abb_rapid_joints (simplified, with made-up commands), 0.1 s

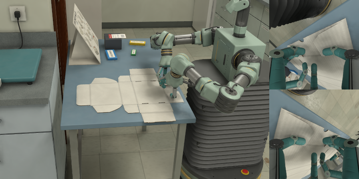R joints 80 15 -65 111 -126 102 152, 418 85 27, 1 49 -87, 1 87 49, 51, tips 0 -33 133, 29 17 135, -29 17 135. L joints 86 54 -72 119 -100 92 126, 421 153 27, 0 -49 -87, 1 87 -49, 52, tips 0 33 133, 30 -17 135, -30 -17 135. Torso joints 150. Base. Camera 852 1620 867, -14 -86 -49, -99 15 3
T_ROB_R: MoveAbsJ [79.7,15.4,-65.4,110.8,-125.7,102.0,151.5], v10, fine, tool0;
T_ROB_R: g_MoveTo 50.8;
T_ROB_R: Set_thumb [0.0,-33.0,132.8];
T_ROB_R: Set_index [29.0,16.9,134.9];
T_ROB_R: Set_middle [-29.0,16.9,134.9];
T_ROB_L: MoveAbsJ [85.5,54.5,-72.1,118.8,-100.4,92.3,126.5], v10, fine, tool0;
T_ROB_L: g_MoveTo 51.7;
T_ROB_L: Set_thumb [0.0,32.8,132.6];
T_ROB_L: Set_index [29.7,-17.3,134.5];
T_ROB_L: Set_middle [-29.7,-17.3,134.6];
Set_torso [150.4];
Set_base [0.0,0.0,0.0];

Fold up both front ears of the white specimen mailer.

T_ROB_R: MoveAbsJ [78.8,15.3,-65.4,110.6,-125.8,101.2,151.4], v40, fine, tool0;
T_ROB_R: g_MoveTo 52.2;
T_ROB_R: Set_thumb [0.0,-35.4,135.8];
T_ROB_R: Set_index [29.4,16.9,134.4];
T_ROB_R: Set_middle [-29.4,16.9,134.4];
T_ROB_L: MoveAbsJ [84.5,54.4,-72.1,118.6,-100.1,91.1,126.3], v40, fine, tool0;
T_ROB_L: g_MoveTo 53.8;
T_ROB_L: Set_thumb [0.0,35.9,136.6];
T_ROB_L: Set_index [29.0,-16.8,135.0];
T_ROB_L: Set_middle [-29.0,-16.8,135.0];
